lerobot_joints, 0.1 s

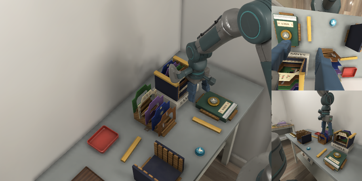R joints 11 31 112 6 38 -16, 520 -80 183, -1 7 -100, 0 100 7, 73. Torso joints 252. Base. Camera -78 592 1159, 58 -38 -72, -61 -79 -8
{"j1.pos": 11.2, "j2.pos": 30.5, "j3.pos": 112.4, "j4.pos": 6.1, "j5.pos": 38.3, "j6.pos": -15.8, "grip.pos": 81, "t1.pos": 252.0, "forward.pos": 0.0, "left.pos": 0.0, "turn_left.pos": 0.0}

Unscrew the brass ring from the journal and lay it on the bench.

{"j1.pos": 18.4, "j2.pos": 34.1, "j3.pos": 109.5, "j4.pos": 5.9, "j5.pos": 38.2, "j6.pos": -22.8, "grip.pos": 78, "t1.pos": 252.0, "forward.pos": 0.1, "left.pos": 0.0, "turn_left.pos": 0.0}
